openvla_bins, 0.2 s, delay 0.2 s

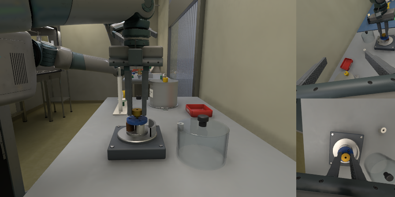R -30 32 462, -1 97 23, 100 1 0, 26. L -19 -263 766, 68 56 -46, -73 49 -48, 128. Base. Camera 1088, 0 -97 -22

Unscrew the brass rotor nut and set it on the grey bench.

128 128 128 128 126 128 1 128 128 128 128 128 128 255 128 128 128
